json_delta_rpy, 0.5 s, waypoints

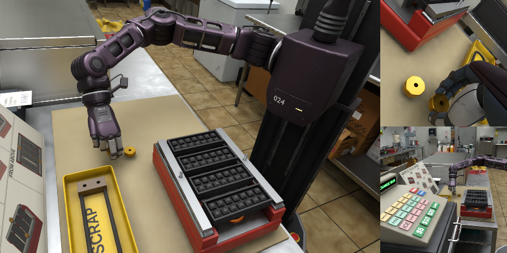R 559 -226 38, 0 0 -100, 27 96 0, 22, tips 13 22 104, 20 57 105, 5 56 106, -8 34 51, -17 33 46. Base. Camera 797 207 484, -62 -51 -60, -70 71 11

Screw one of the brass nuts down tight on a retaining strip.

{"arm": {"position": {"x": -1.0, "y": -0.1, "z": 7.3}, "rotation": {"roll": 0.4, "pitch": -0.3, "yaw": 0.1}, "grip": 0.09, "thumb": {"thumb_x": 1.0, "thumb_y": 15.0, "thumb_z": -4.0}, "index": {"index_x": -1.0, "index_y": -8.1, "index_z": -1.9}, "middle": {"middle_x": 0.0, "middle_y": -7.4, "middle_z": -2.5}, "ring": {"ring_x": 0.1, "ring_y": 0.9, "ring_z": -2.9}, "little": {"little_x": -0.1, "little_y": 1.1, "little_z": -2.3}}, "base": {"forward": 0.6, "left": 0.0, "turn_left": 0.1}}
